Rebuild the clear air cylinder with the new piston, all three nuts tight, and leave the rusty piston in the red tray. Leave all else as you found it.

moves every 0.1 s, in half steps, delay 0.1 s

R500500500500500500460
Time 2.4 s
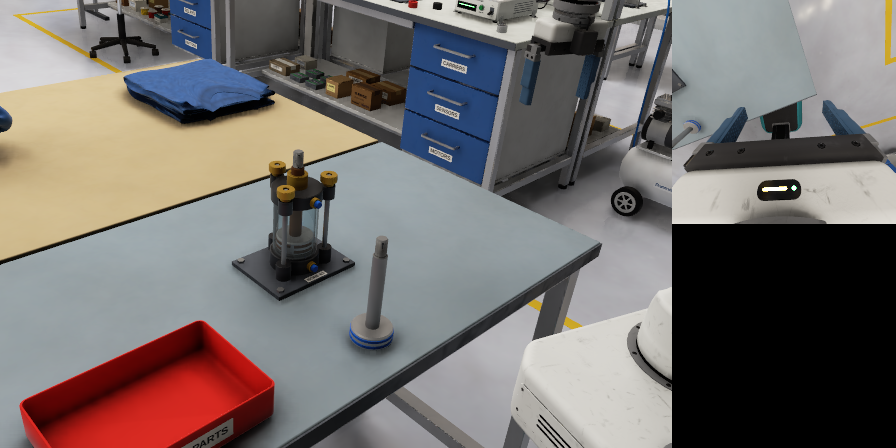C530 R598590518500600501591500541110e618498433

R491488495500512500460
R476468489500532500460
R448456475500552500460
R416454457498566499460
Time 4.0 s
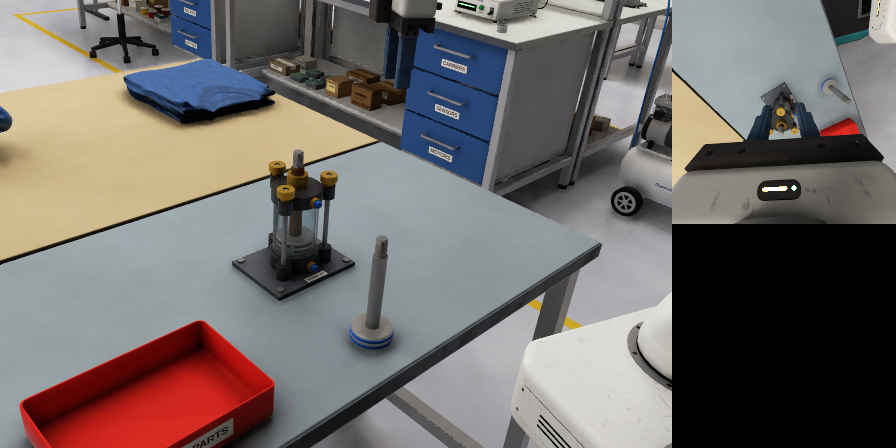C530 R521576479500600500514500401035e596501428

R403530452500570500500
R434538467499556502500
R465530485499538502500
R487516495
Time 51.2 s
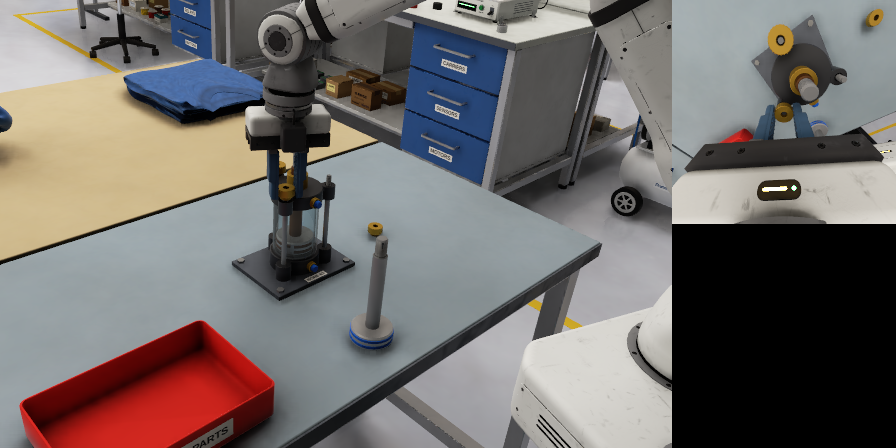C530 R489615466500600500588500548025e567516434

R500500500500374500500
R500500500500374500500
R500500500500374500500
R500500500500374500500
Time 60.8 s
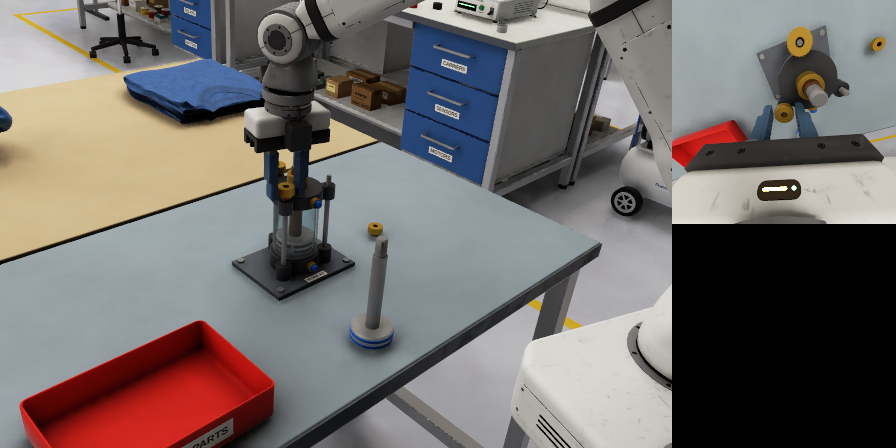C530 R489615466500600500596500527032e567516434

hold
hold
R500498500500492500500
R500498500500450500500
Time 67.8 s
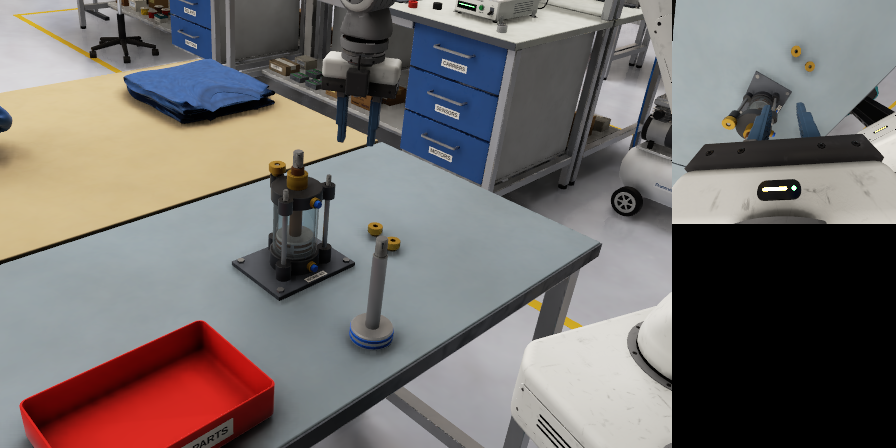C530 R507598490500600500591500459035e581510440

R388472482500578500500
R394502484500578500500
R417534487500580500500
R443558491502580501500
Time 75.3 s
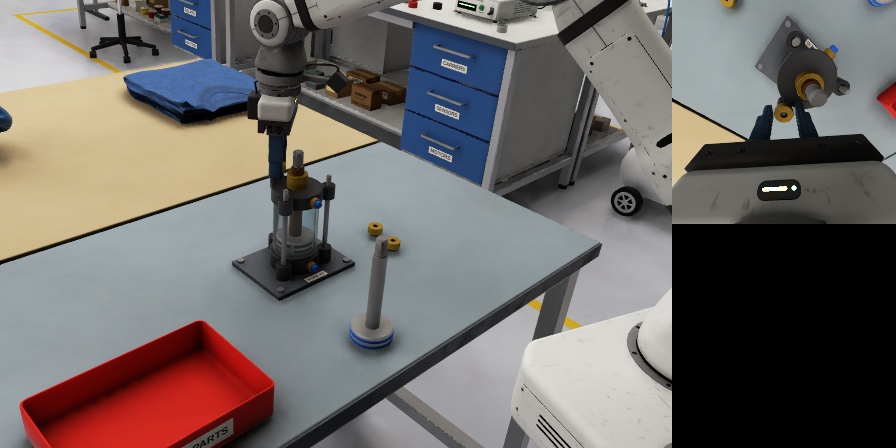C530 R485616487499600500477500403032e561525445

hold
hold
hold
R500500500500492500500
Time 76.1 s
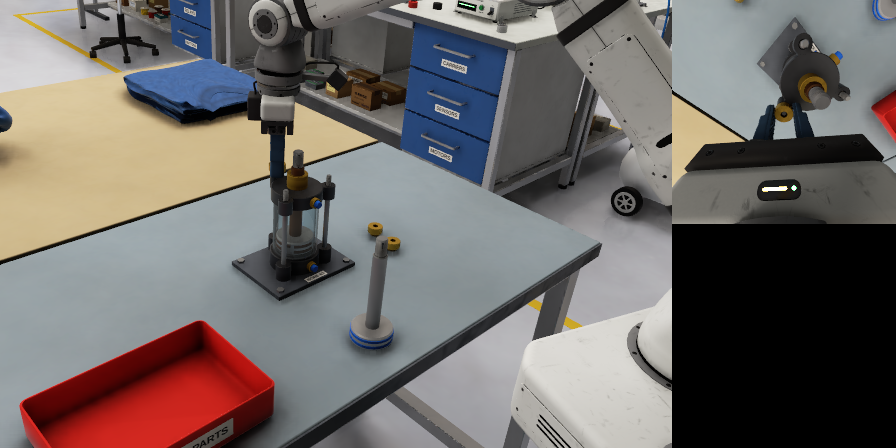C530 R485615487500600500537500407025e561525445

R500500500499374502500
R500500500500374500500
R500500500500374500500
R500500500500374500500
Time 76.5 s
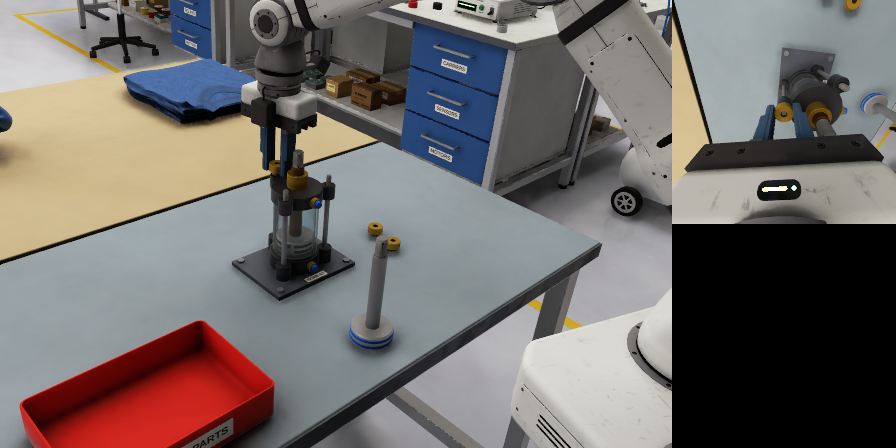C530 R485615487500600500596500471025e561525445

R500500500500374500500
R500500500500374500500
R500500500500374500500
R500500500500374500500
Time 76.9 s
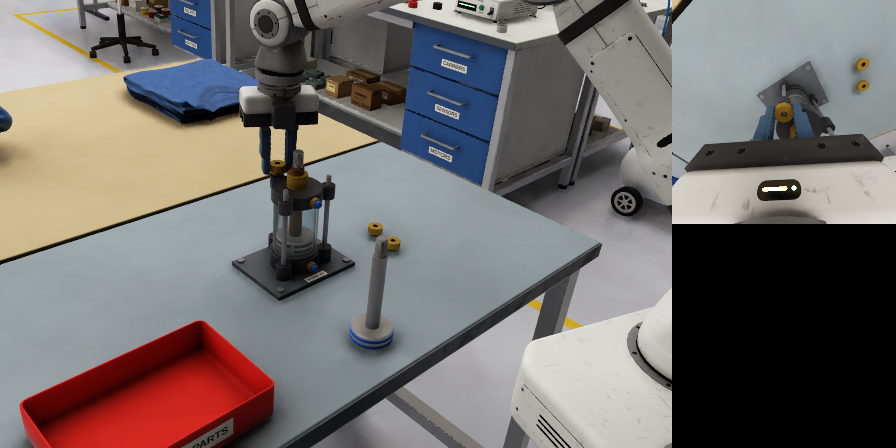C530 R485615487499600500588500547025e561525444

R500500500500374500500
R500500500500374500500
R500500500500372500500
R500500500500372500500
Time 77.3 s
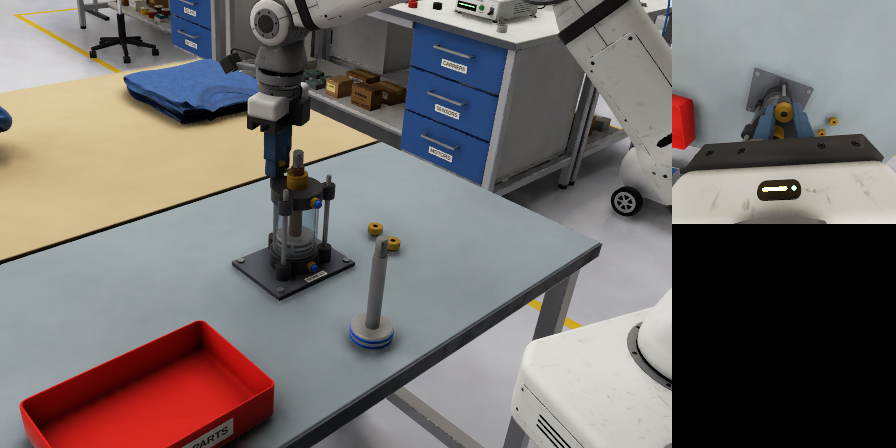C530 R485615487499600500517500599025e562525444

R500500500500374500500
R500500500500374500500
R500500500500374500500
R500500500500374500500
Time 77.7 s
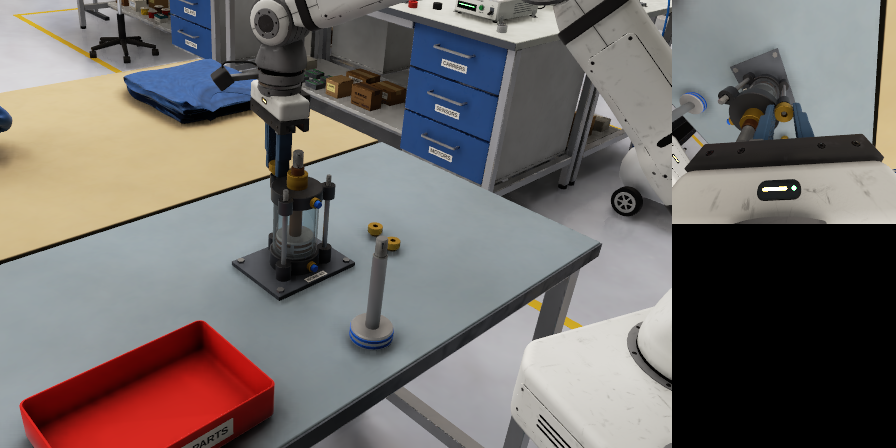C530 R485615487499600500433499575025e562525445

R500500500500374500500
R500500500500374500500
R500500500500374500500
R500500500500382500500
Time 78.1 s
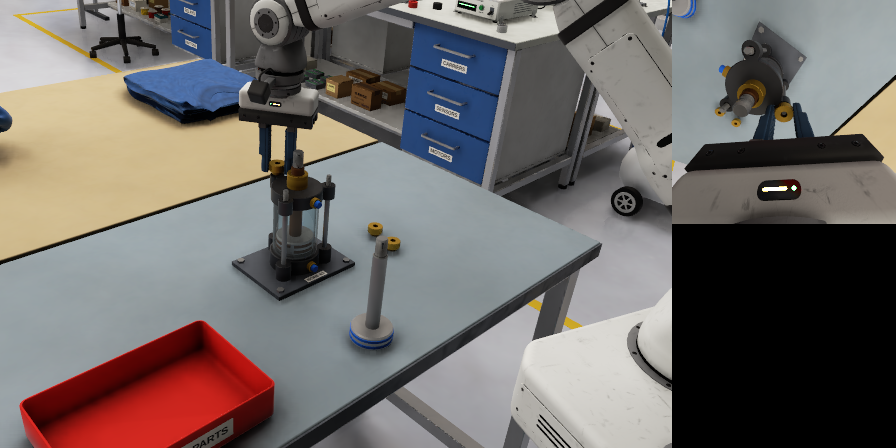C530 R485615487499600500400499494025e561525445

R500500500500424500500
R500500500500470500500
hold
hold
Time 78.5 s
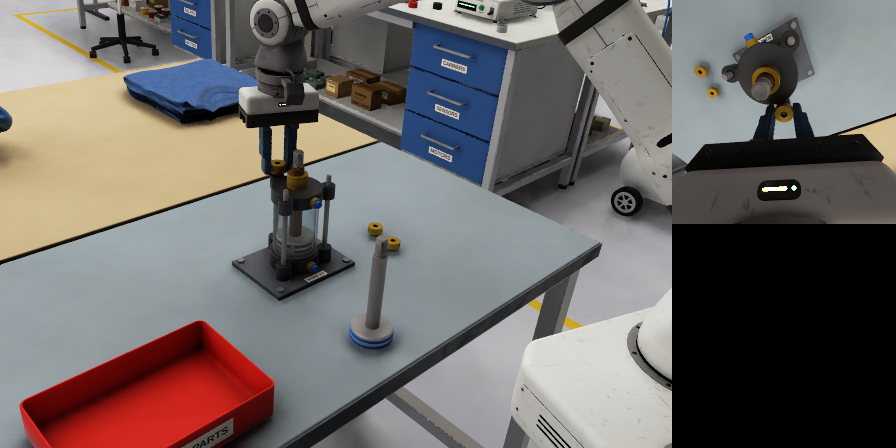C530 R485615487499600500408500461025e561525445

R500500500500500500510
R500500500500500500507
hold
hold
R501500498500508500500
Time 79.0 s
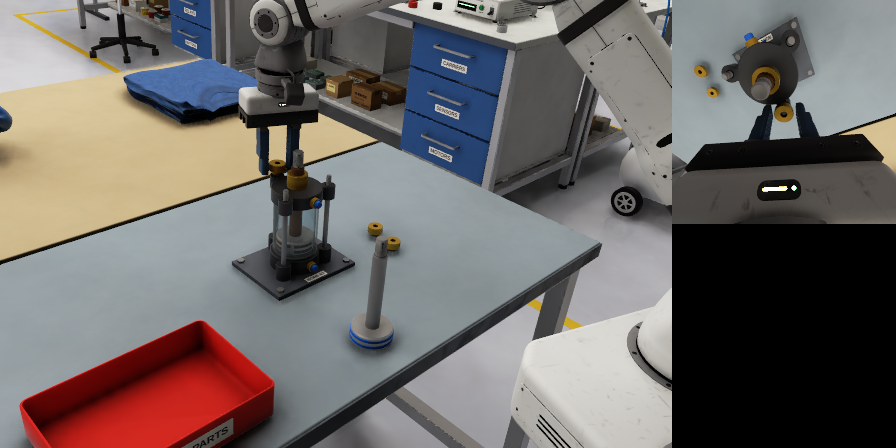C530 R485615487500600500408500461032e561525445

R501500498500550500500
R500500500500596500500
R500500500500620500500
R500500500500626500500
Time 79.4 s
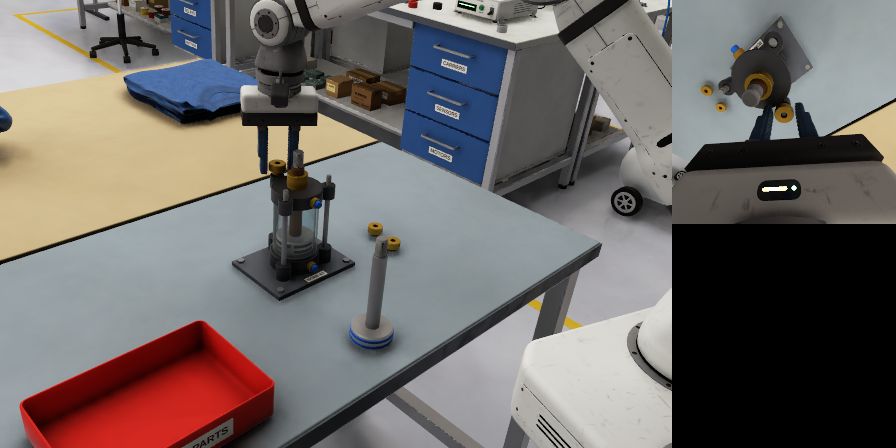C530 R485615487499600500400499505032e561525445

R500498500500626500500
R500498500500626500500
R500500500500626500500
R500500500500626500500
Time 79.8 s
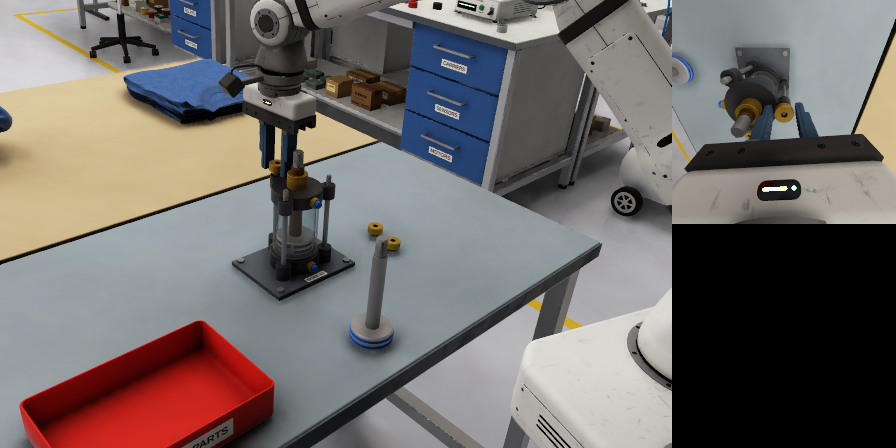C530 R485615487499600500442499581032e562524444

R500500500500626500500
R500500500498626499500
R501500498498626499500
R502500501500626500500
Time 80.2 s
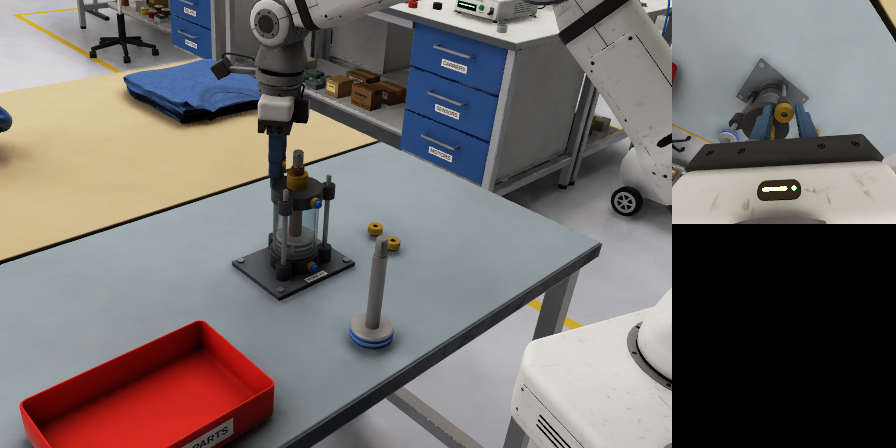C530 R485615487499600500528500596032e561525445

R502498501501626498500
R500498500500626500500
R498500499500626500500
R501500498500626500500
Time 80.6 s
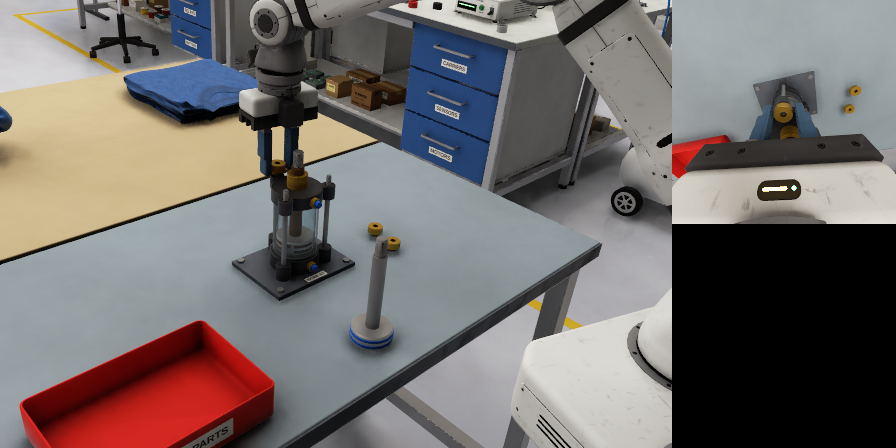C530 R485615487500600500592500538032e561525445

R501500498500626500500
R500500500500626500500
R500498500500626500500
R500500500500626500500
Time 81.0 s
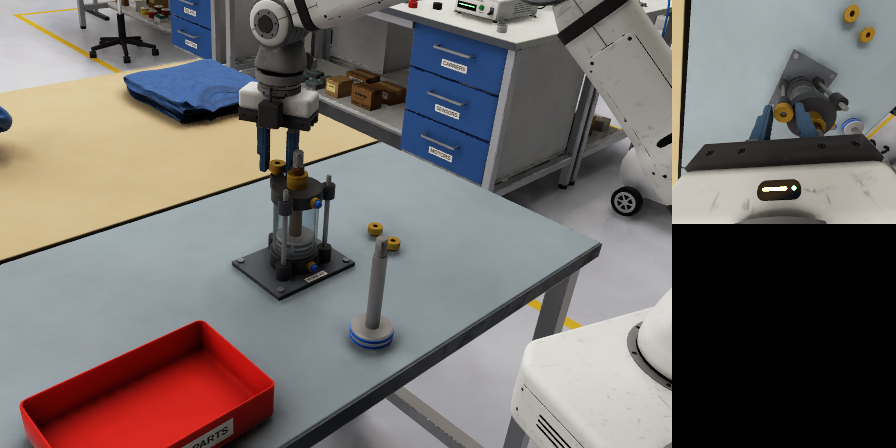C530 R485615487500600500587500451032e561525445

R500500500500626500500
R500500500500626500500
R500498500500626500500
R502498501500618500468
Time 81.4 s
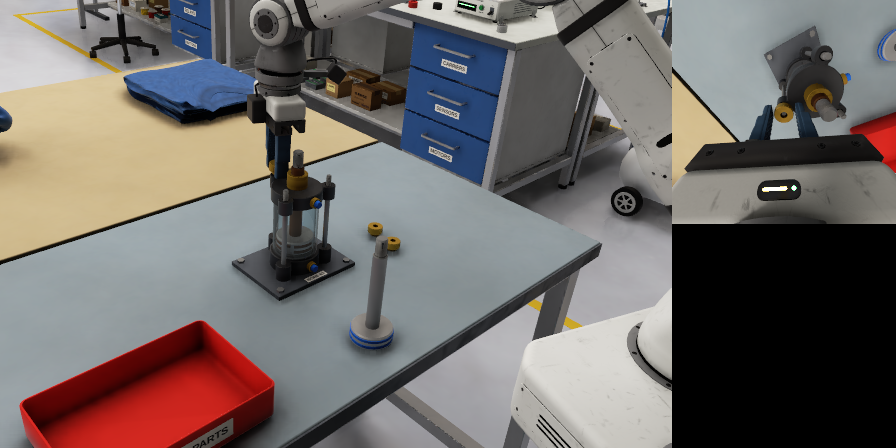C530 R485615487500600500516500401032e561525445

R502500501501576498500
R500500500501530498500
hold
hold
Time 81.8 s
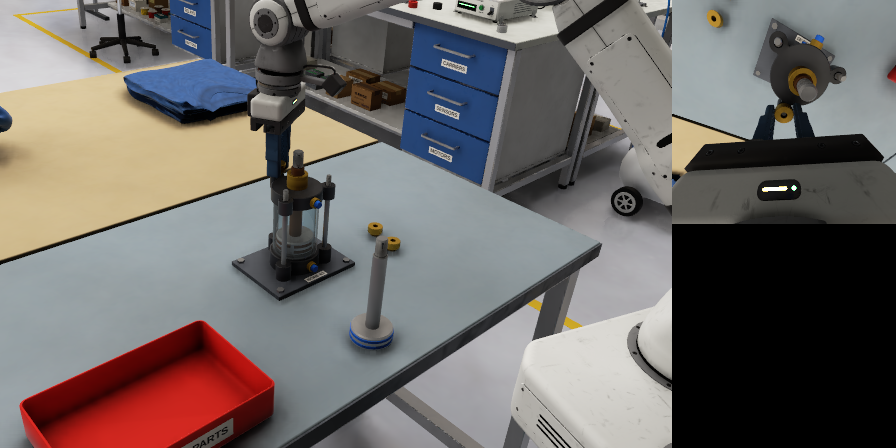C530 R485615487500600500471500404025e561525445

hold
R500500500502492501500
R500500500500450500500
R500500500500404500500
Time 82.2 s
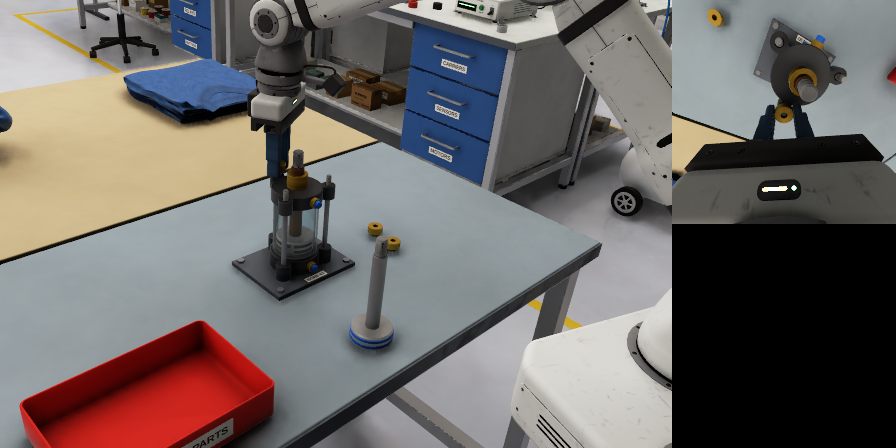C530 R485615487500600500484500401025e561525445

R500500500499378502500
R500500500499374502500
R498500499500374500500
R498500499500374500500
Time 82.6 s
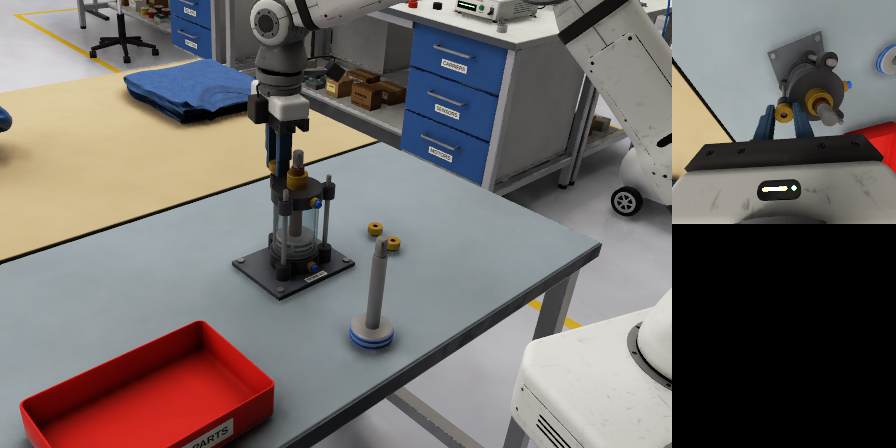C530 R485615487500600500566500425025e561525445

R499500497500374500500
R501500498500374500500
R501500498498374499500
R501500498498374499500
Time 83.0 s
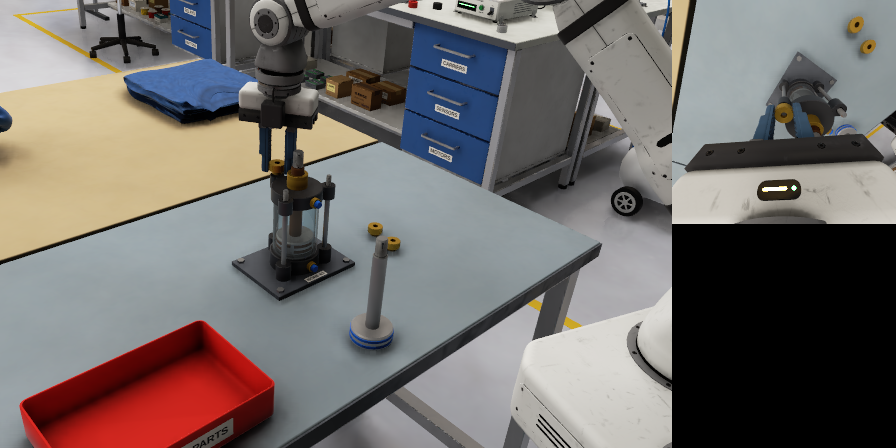C530 R485615487500600501600500505025e561525445

R501500498500374500500
R501500498500374500500
R501500498498374499500
R501500498498374499500
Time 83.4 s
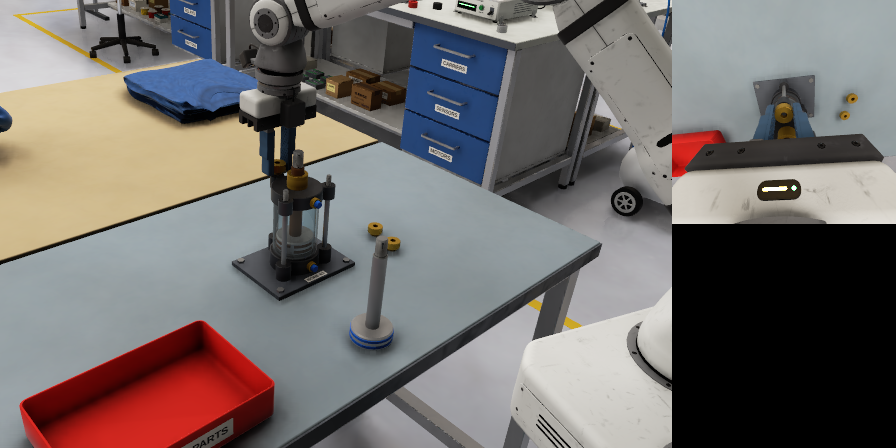C530 R485615487499600500558500581025e561525445

R503500499498374499500
R503500499500374500500
R503500499500374500500
R503500499498374499500
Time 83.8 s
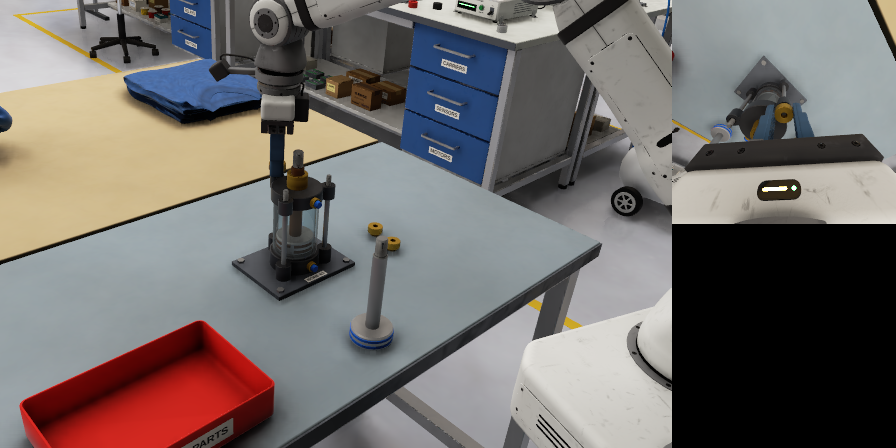C530 R485615487499600500473499596025e562524444

R503500499500374500500
R502500501500374500500
R502500501500374500500
R502500501500374500500
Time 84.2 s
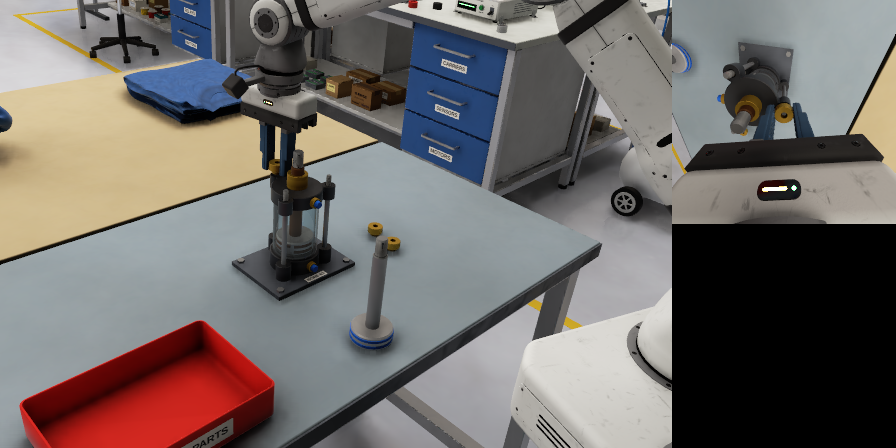C530 R485615487499600500408499538025e562525444

R502500501500374500500
R502500501500374500500
R502500501500374500500
R502500501500382500510
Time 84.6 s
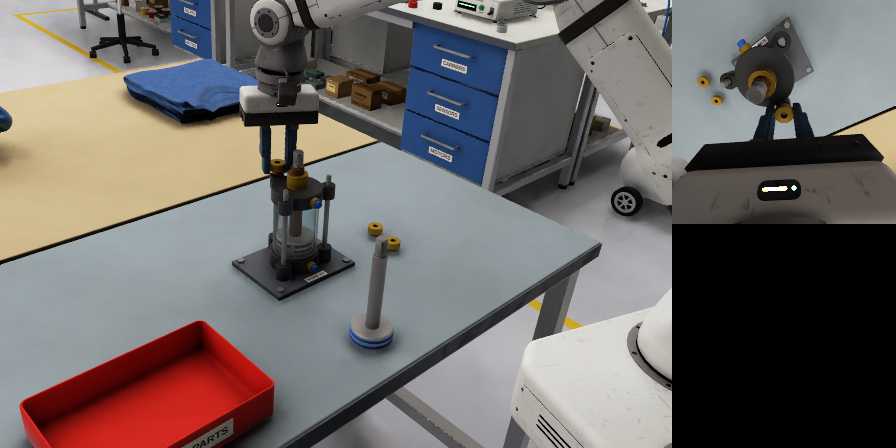C530 R485615487499600500412500452025e562524444

R500500500500424500507
R500500500500470500500
R500498500500494500500
R500498500500508500500
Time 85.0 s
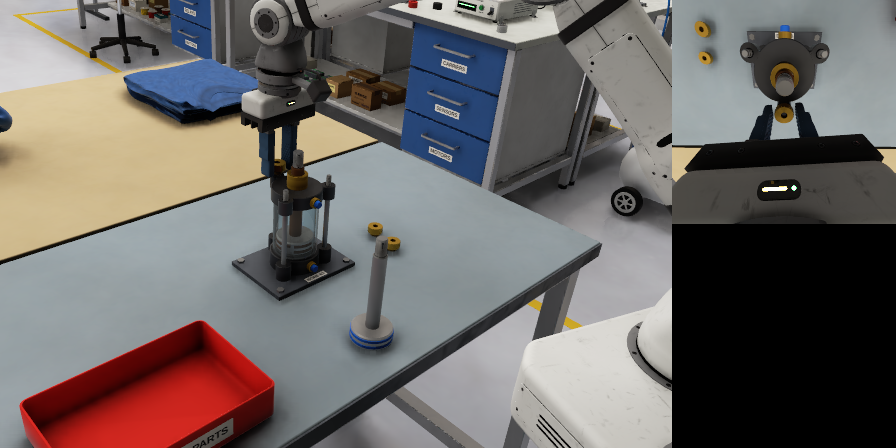C530 R485615487500600500434500425032e562525445

R500498500500550500500
R500500500500596500500
R500500500500620500500
R500500500500626500500
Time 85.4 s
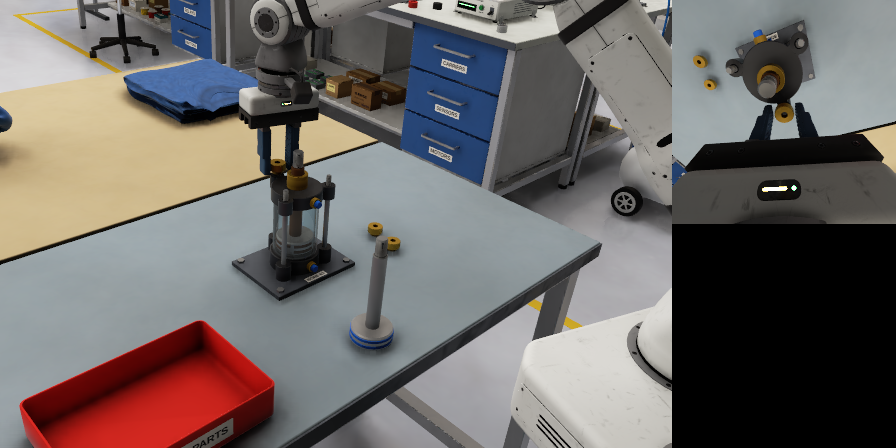C530 R485615487499600500402499482032e562525445

R500500500500626500500
R500500500501626498500
R500500500501626498500
R500500500500626500500
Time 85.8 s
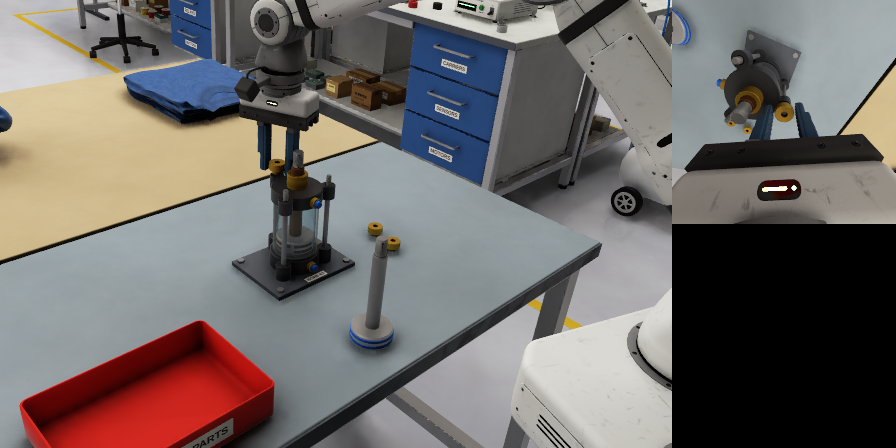C530 R485615487500600500418500557032e561525445

R500498500500626500500
R500498500500626500500
R500500500500626500500
R501500498500626500500
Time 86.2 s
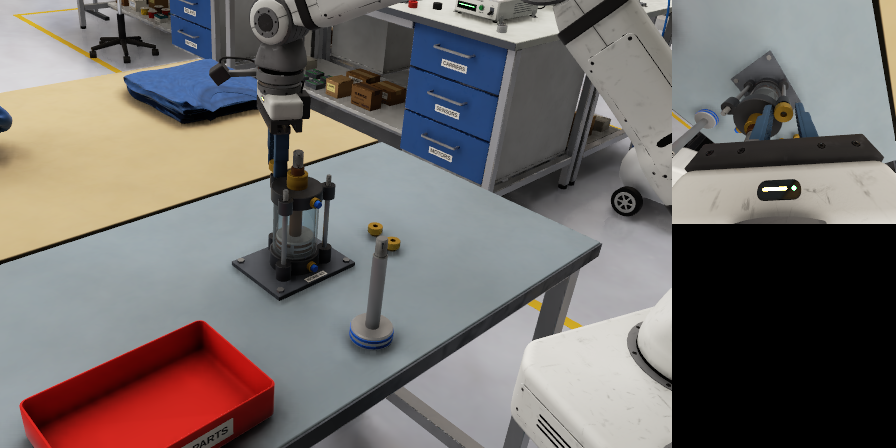C530 R485615487500600500494500600032e562525445

R501498498500626500500
R500500500500626500500
R500500500500626500500
R500500500500626500500
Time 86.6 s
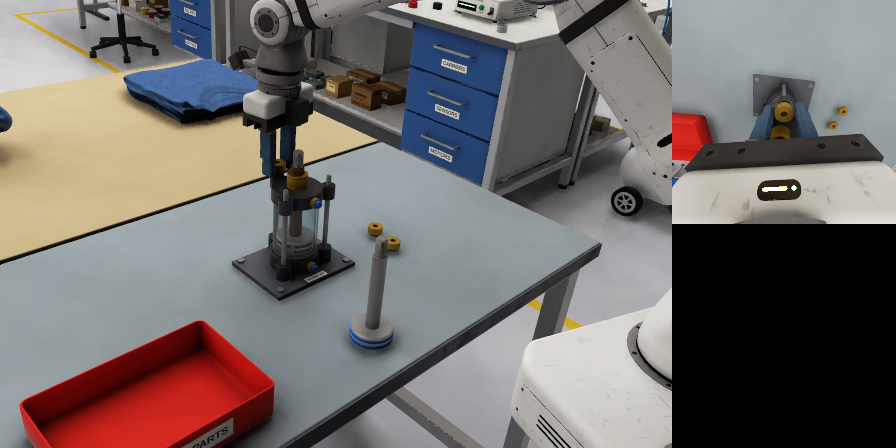C530 R485615487500600500575500567032e562525445

R500498500500626500500
R500500500500626500500
R500500500500626500500
R500500500500626500500
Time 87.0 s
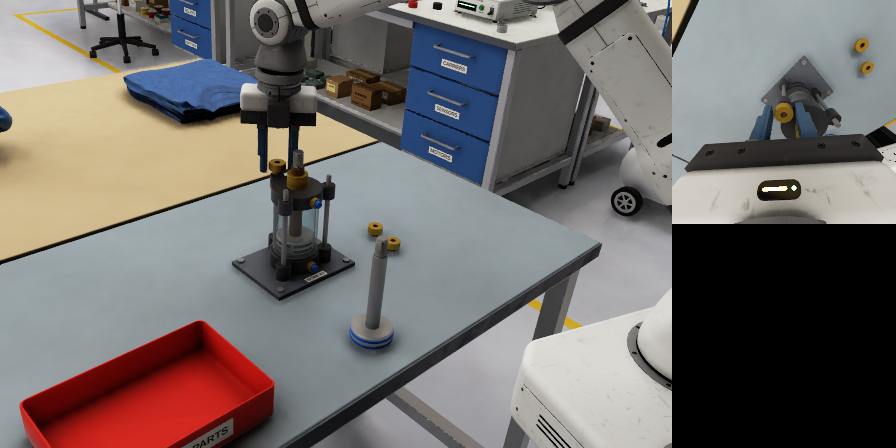C530 R485615487500600500599500483032e561525445

R500500500500626500500
R500500500500626500500
R500498500500626500500
R501498498500618500500
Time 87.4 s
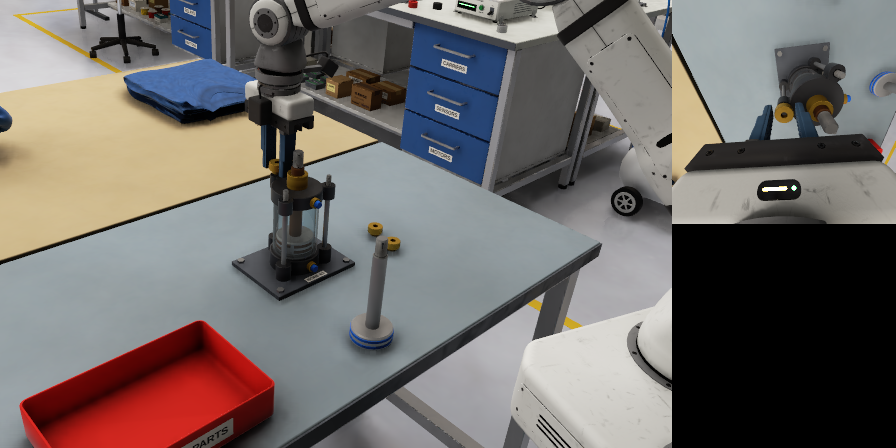C530 R485615487500600500548500412032e561525445

R501500498500576500500
R500500500500530500500
hold
hold
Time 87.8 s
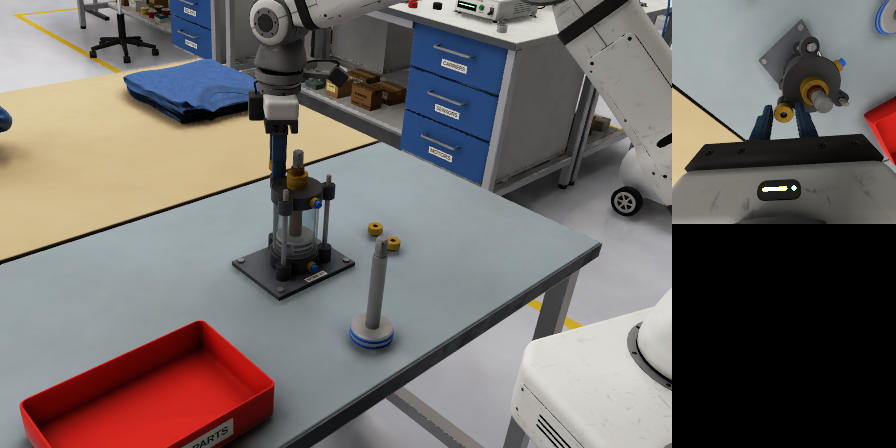C530 R485615487500600500516500401032e561525445

R501500498500500500468
hold
hold
hold
R500498500
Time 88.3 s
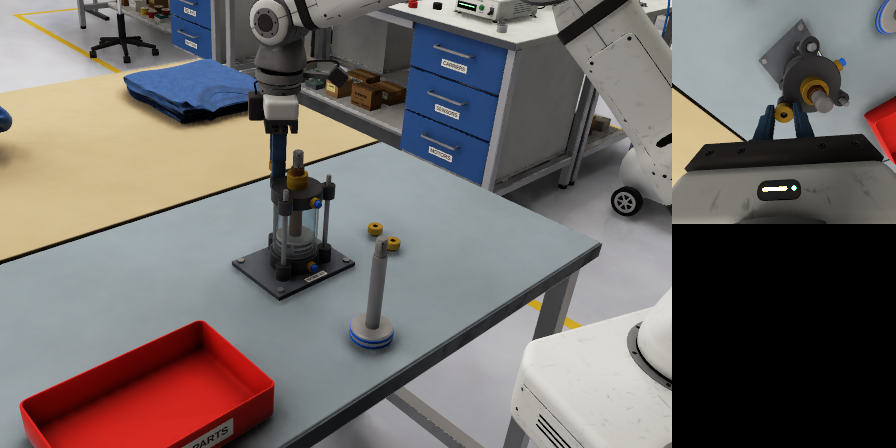C530 R485615487500600500516500401025e561525445

hold
R500498500500492500500
R500498500500450500500
R500498500500404500500
R500498500500378500500
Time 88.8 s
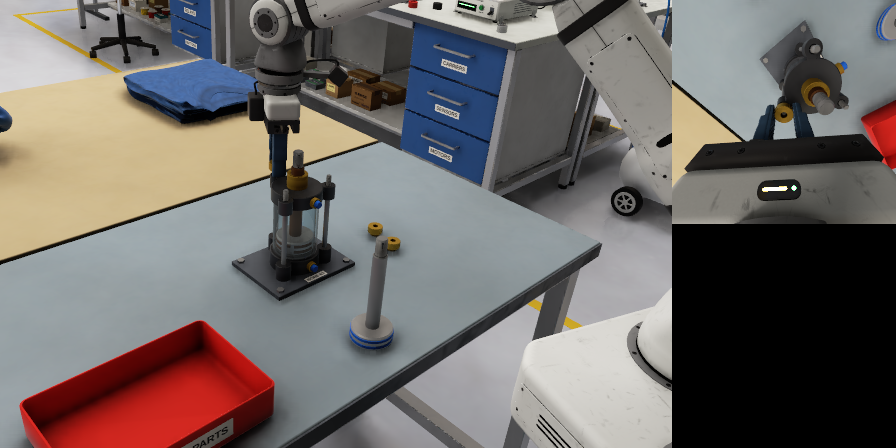C530 R485615487500600500538500407025e561525445

R500498500500374500500
R500498500500374500500
R500498500500374500500
R500498500500374500500
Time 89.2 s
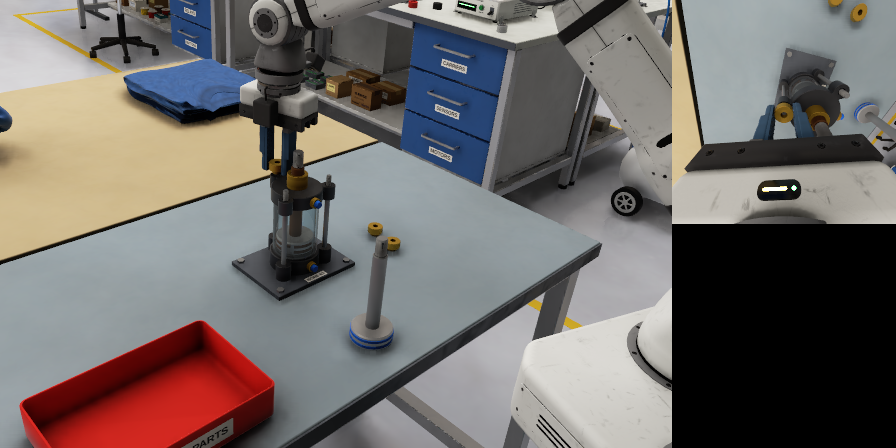C530 R485615487500600500596500472025e561525445

R500498500500374500500
R500498500500374500500
R500498500500374500500
R500498500500374500500
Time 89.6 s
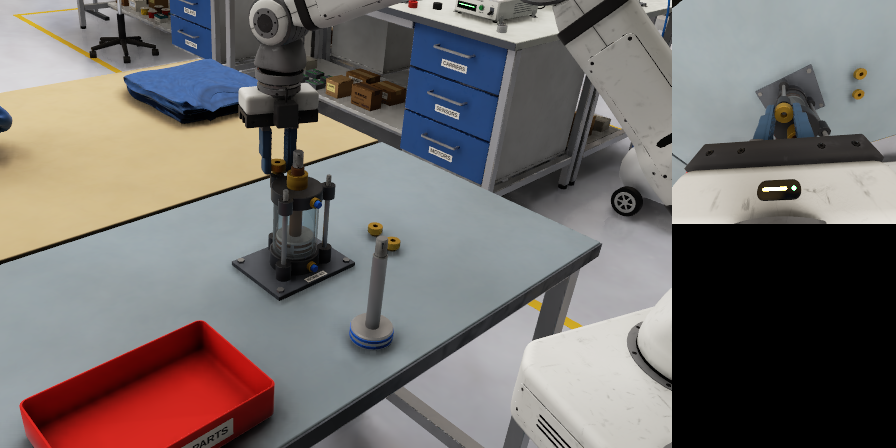C530 R485615487500600501582500557025e561525444

R500498500498374499500
R500498500498374499500
R500498500500374500500
R500498500500374500500
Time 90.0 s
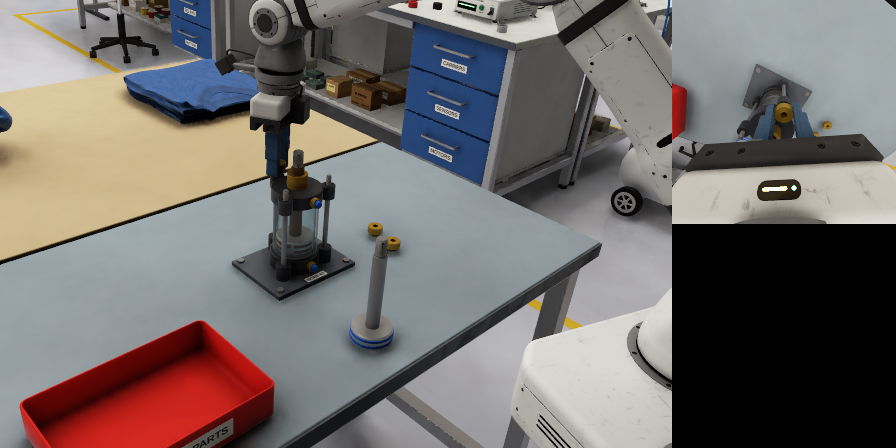C530 R485615487500600500506500600025e561525444

R500498500500374500500
R500498500498374499500
R500498500498374499500
R500498500500374500500
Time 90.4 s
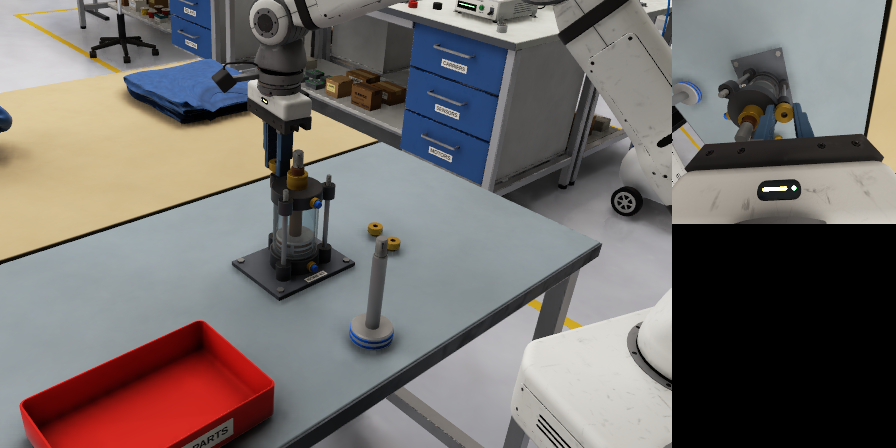C530 R485615487500600500426500567025e561525444

R500498500500374500500
R500498500498374499500
R500498500498374499500
R500498500500374500500
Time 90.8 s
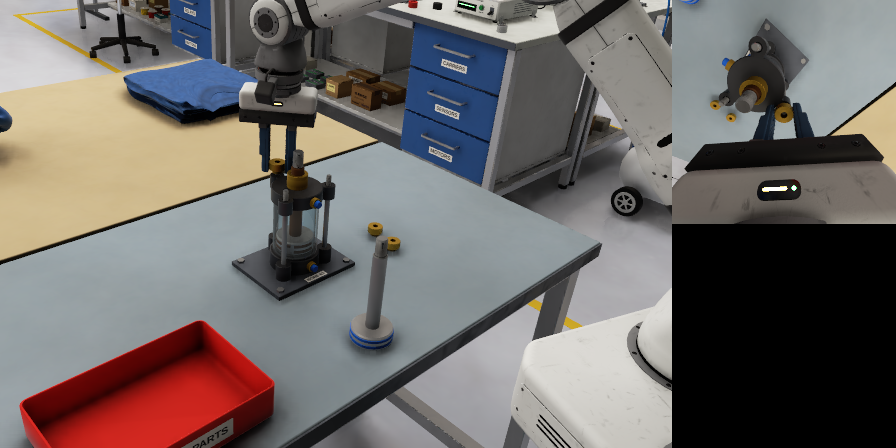C530 R485615487500600500401500483025e561525445

R500498500500382500510
R500498500500424500507
R500498500500468500500
hold
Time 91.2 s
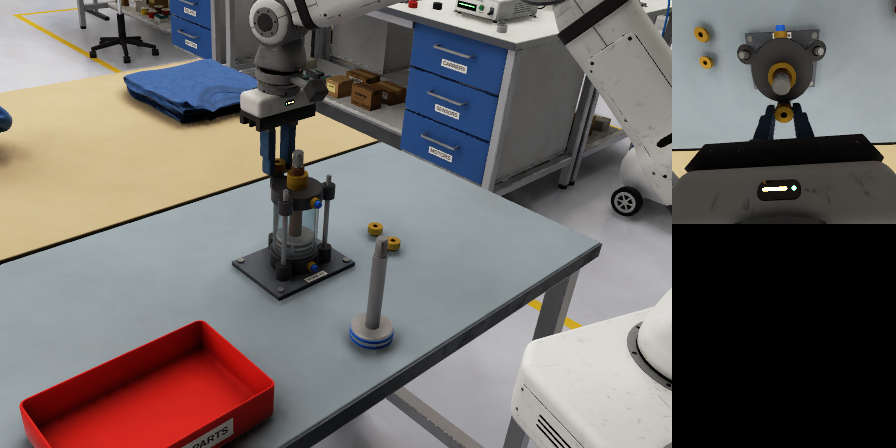C530 R485615487500600500434500425032e562525444

R503502499500508500500
R503502499500552500500
R500500500500596500500
R500498500500620500500
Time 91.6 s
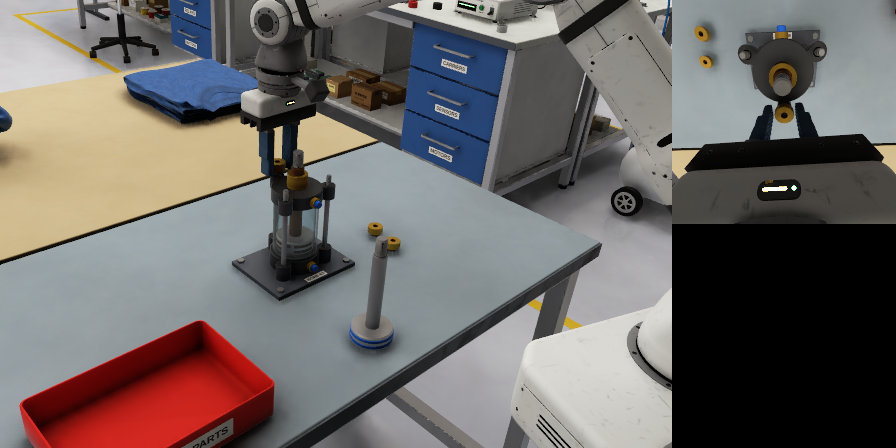C530 R485615487500600500418500442032e562524444

R500500500500626500500
R500500500500626500500
R500500500500626500500
R500500500500626500500
